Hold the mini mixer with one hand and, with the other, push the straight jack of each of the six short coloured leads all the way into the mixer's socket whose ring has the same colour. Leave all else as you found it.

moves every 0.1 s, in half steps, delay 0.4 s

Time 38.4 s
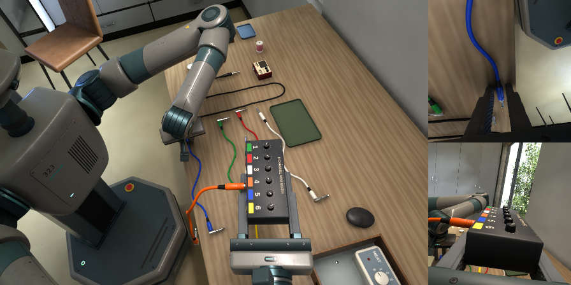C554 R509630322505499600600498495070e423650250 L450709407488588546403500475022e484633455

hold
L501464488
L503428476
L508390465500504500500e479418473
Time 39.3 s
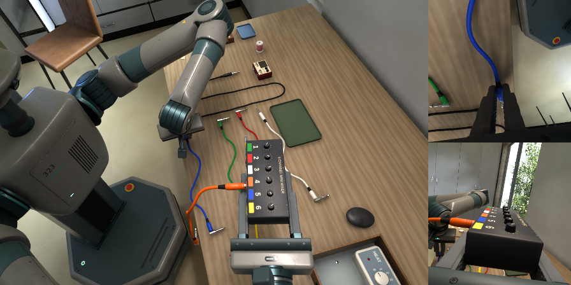C554 R509630322505499600600498495070e423650250 L451693402489588545402499478012e481619452

L512386464500548498500e423388469
L514386462500548498500e420396475
L515388460500548500500e417404478
L515390456500546500500e427424478
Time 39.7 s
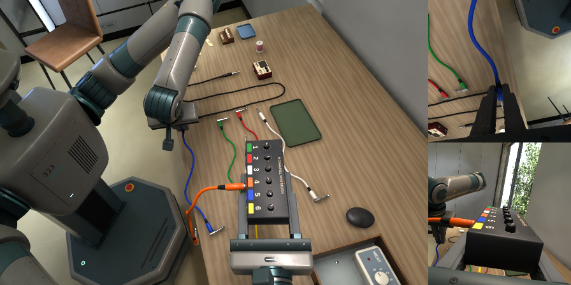C554 R509630322505499600600498495070e423650250 L454673395500588547400499502012e470597445

L515392450500546500500e444444476
L516394446500548500500e447450472
L517398438500548498500e456460466
L519402430498548498500e466468460
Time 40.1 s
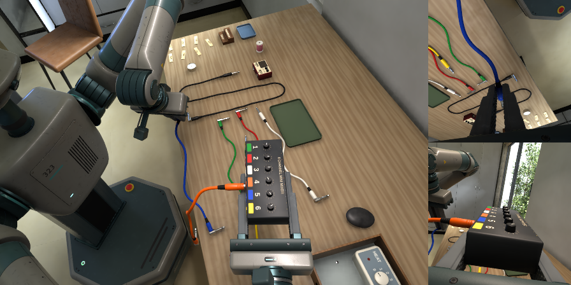C554 R509630322505499600600498495070e423650250 L456655389512588545404499527012e456580441

L519410422498548498500e463468453
L520416416500548500500e469474446
L522424408500548498500e480484439
L523432401500546500500e482488433
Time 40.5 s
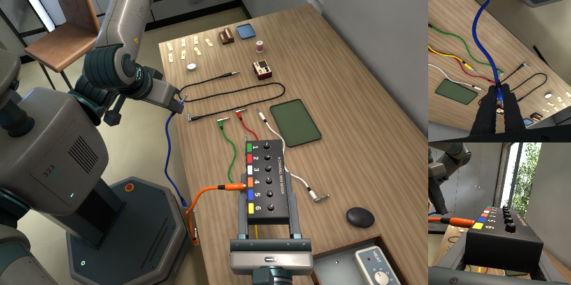C554 R509630322505499600600498495070e423650250 L460635377525589539417499556012e447572436

L525444395498546500500e478488430
L523452390498548500500e483494427
L522462386498548498500e497506426
L525470385498548498500e508514422
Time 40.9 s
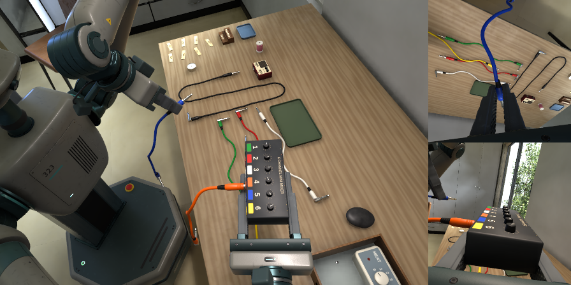C554 R509630321505499600600498495070e423650250 L464621361535589530437499577012e442568426

L527478383498548498500e513520421
L529484382498548500500e515526421
L529492382498548500500e517530422
L533504384498546500500e520534425
